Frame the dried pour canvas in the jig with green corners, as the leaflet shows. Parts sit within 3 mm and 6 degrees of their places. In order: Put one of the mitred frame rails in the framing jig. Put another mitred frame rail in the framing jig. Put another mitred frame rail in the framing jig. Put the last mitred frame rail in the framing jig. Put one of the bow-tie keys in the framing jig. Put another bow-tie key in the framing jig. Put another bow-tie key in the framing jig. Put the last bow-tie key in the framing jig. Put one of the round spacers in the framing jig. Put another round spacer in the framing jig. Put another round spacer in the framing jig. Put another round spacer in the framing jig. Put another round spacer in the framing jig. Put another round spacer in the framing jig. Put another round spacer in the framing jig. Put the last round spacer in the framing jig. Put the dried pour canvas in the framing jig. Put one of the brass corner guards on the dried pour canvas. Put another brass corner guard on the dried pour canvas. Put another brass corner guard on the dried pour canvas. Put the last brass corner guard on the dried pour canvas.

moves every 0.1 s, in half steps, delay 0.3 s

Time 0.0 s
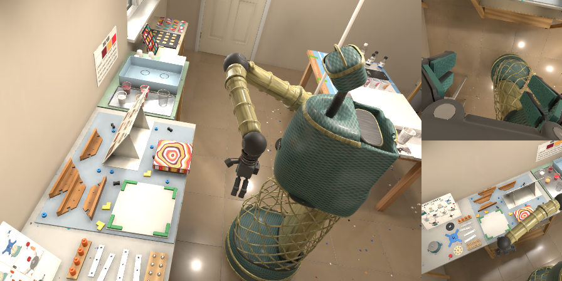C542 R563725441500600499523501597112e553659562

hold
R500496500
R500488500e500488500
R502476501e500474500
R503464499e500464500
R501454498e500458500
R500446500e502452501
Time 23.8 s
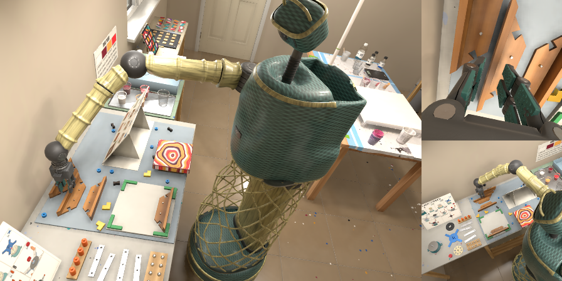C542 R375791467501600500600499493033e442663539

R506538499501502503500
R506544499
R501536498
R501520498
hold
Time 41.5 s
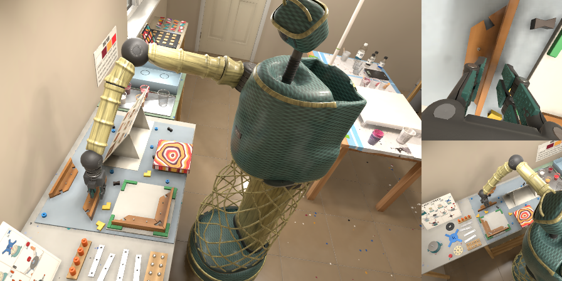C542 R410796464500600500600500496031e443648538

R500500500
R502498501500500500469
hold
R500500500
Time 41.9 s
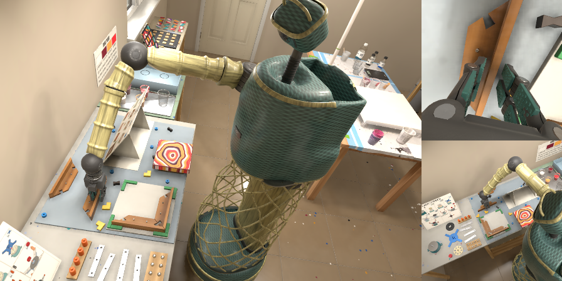C542 R410801464500600500600500496031e443652537

R500500500
hold
hold
R500476500e504476498
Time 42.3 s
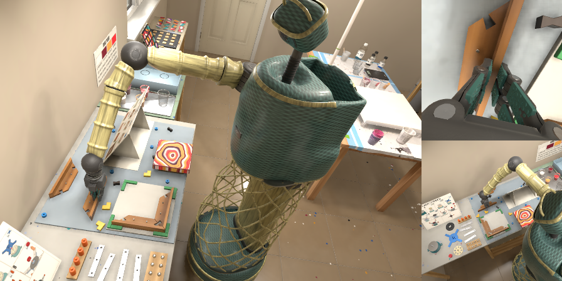C542 R410800464500600500600500496012e443652537

R502450501
R506432502500494500500
R517434506500488500500
R540452516501472498500
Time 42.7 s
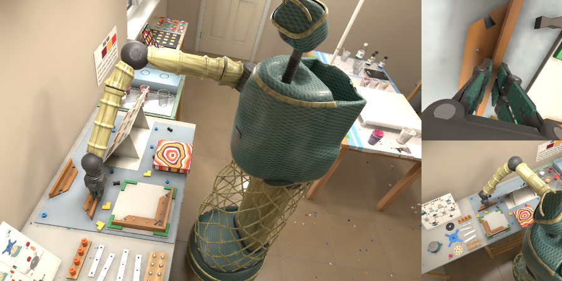C542 R410799464500600500600500496011e443650537

R564474526503454499500
R585488535502438501500e508460524
R596490539500430500500e509462523
R597492540501430498500
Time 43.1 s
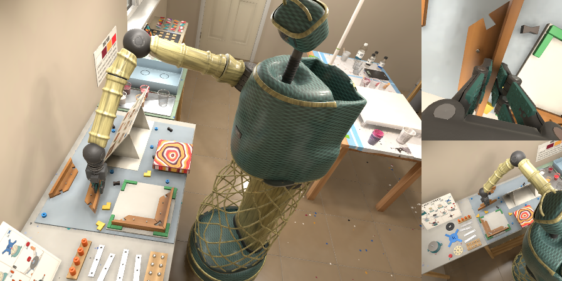C542 R414786466499600500600500508011e445639542

R597492540503430499500
R599494542503428499500
R598494543503428499500
R596494542503428499500
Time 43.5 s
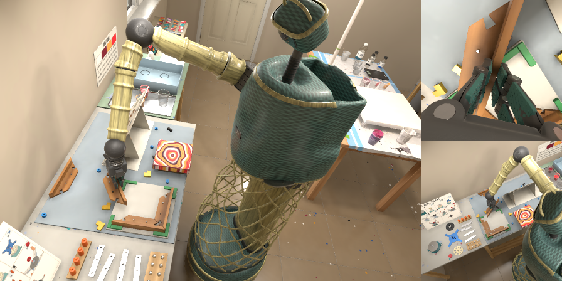C542 R434783474498600500583501555011e447630547

R594498538500430500500e511476486
R578518530500444500500e503496481
R557538522500460500500
R530546512501478498500
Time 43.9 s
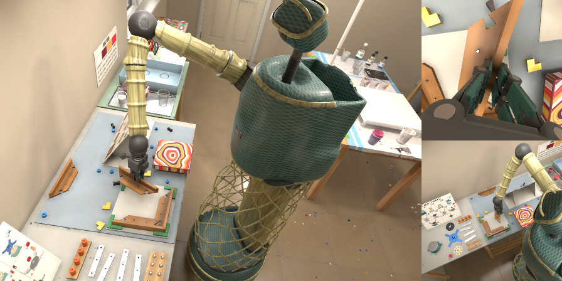C542 R456782484497600501541501591011e449623549

R511544505501490498500
R503526502
hold
R500498500
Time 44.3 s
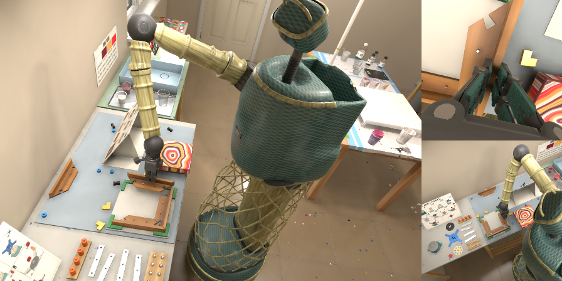C542 R469789489497600500510501600011e448626545

hold
hold
hold
R498504489502500501500
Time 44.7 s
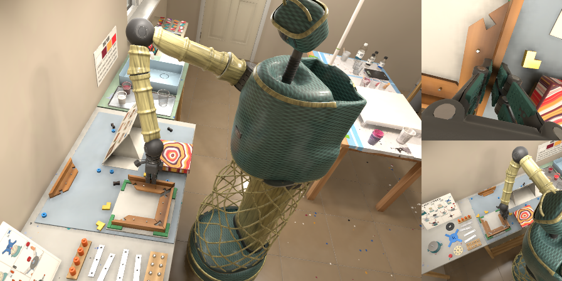C542 R469792489497600500508500600011e447629543

R494510480504500500500
R495514482
R496514491
R501508498
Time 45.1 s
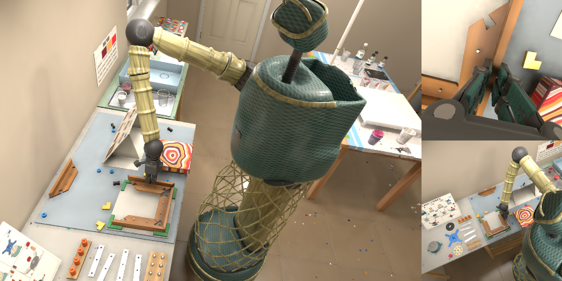C542 R469793489497600500508500600011e447630542

R503502499
R503504499499500497500
R501508498
R500508500
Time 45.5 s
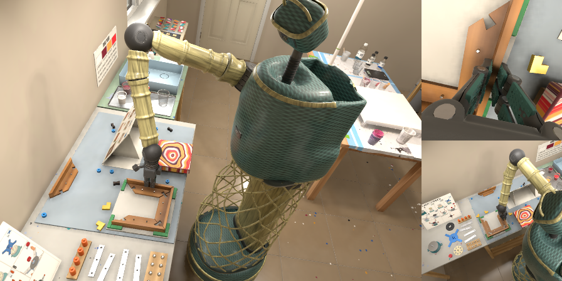C542 R468796486497600502508498600011e447632538

R499506502
R501502503
hold
hold
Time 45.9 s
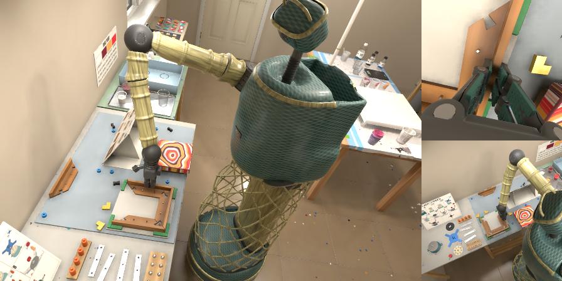C542 R468797486499600502508498600011e447633538

R499502502502500501512
hold
hold
hold
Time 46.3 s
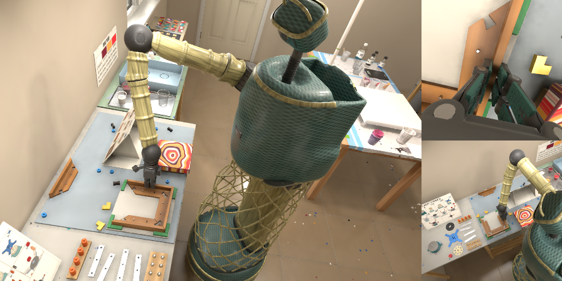C542 R468797486499600501508499600011e447633538

R501486498500500500500
R501462498
R496448500500504500500
R486452500500508500500
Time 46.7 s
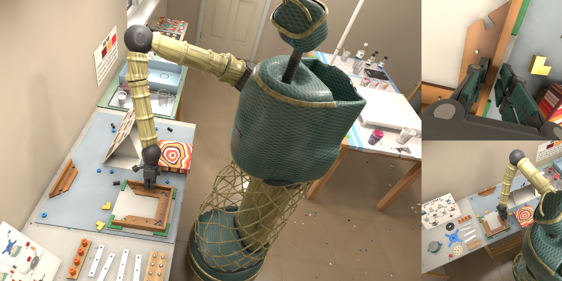C542 R468798486499600502508498600024e447634538

R461468501500516500500
R430488503501528498500
R402498502499540497503
R385500503498548499500
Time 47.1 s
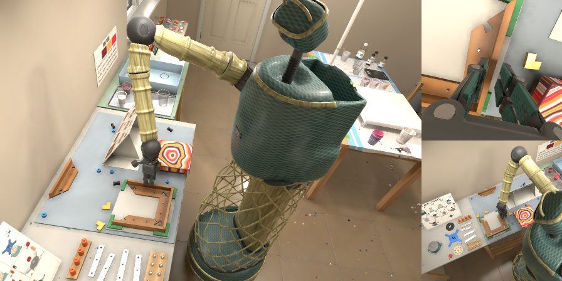C542 R467790486499600502510498599024e449625541

R375500503499552502500
R376500502499552502500
R376500502500552500500
R373500502499552502500
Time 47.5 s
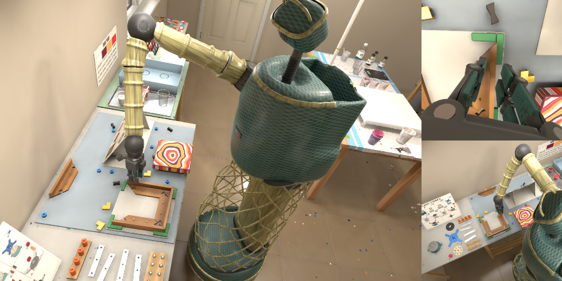C542 R446787487501600502539498592027e448627551

R375502503499552502500
R376500502499552502503e489540498
R376500502501552503500
R373500502501552503500
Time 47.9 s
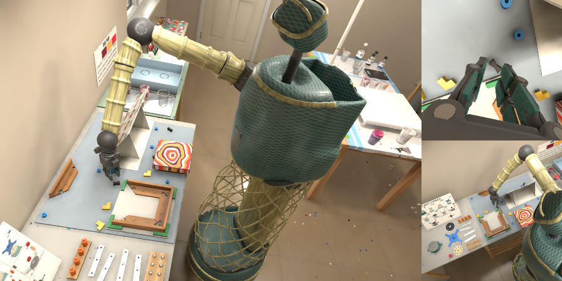C542 R418787488501600501572498570027e445636559

R373500502501552503500
R376500502501552503500e492550464
R385500498500548504500
R401502499500542504500
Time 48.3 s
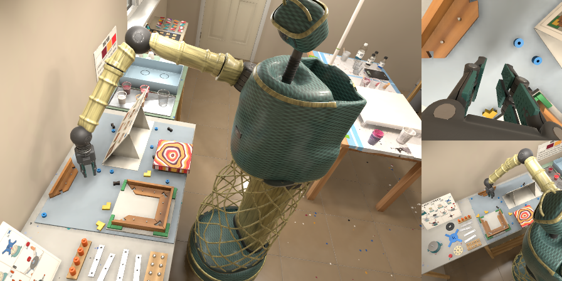C542 R390787489502600500593498536030e443646558

R429512500501530503503
R462528500501516503500
R484528499
R497514498501502503500
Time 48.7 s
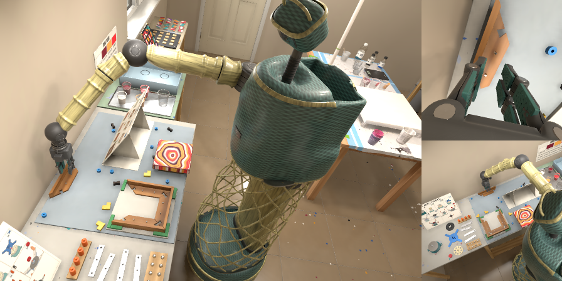C542 R365787490501600500600499499030e441658551

hold
hold
hold
hold
